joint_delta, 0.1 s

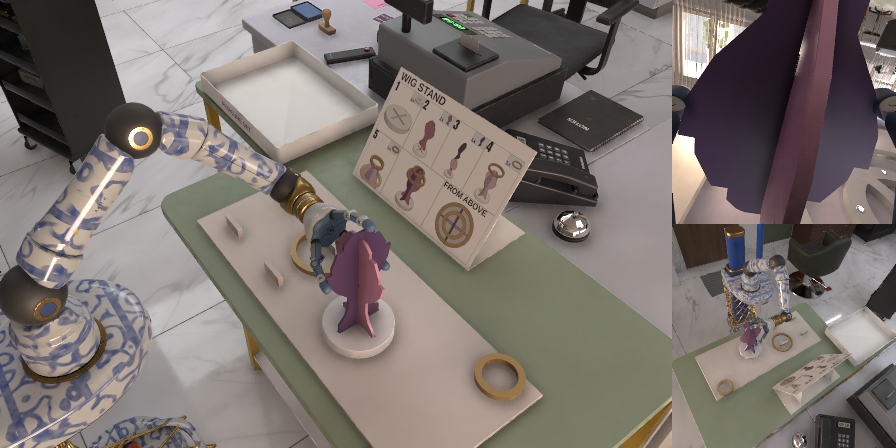R joints -11 45 -21 93 -83 76 63, 564 -287 215, 0 -100 1, 96 0 29, 139, tips 0 -81 147, 65 37 147, -66 38 148. Torso joints 547. Base. Camera 109 -873 1045, 40 58 -71, 81 -58 -2

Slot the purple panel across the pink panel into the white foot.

R500504501499501499504485t501538505i453465498m541471502 B500500500
